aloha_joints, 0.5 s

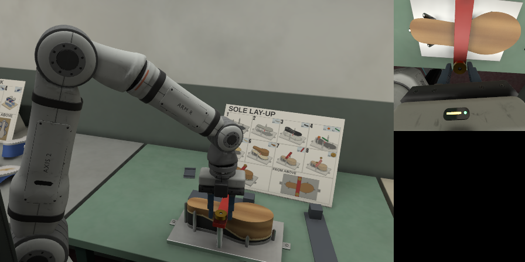R joints 68 10 117 -1 53 -61, 217 -392 121, -1 -1 -100, -11 -99 1, 38. Torso joints 379. Base. Camera -472 -333 631, 93 1 -38, 2 -100 2
[1.184, 0.170, 2.049, -0.012, 0.921, -1.063, 0.34, 0.379, 0.000, 0.000, 0.000]

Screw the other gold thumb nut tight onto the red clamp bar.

[1.186, 0.170, 2.048, -0.009, 0.922, -2.196, 0.34, 0.379, 0.000, 0.000, 0.000]
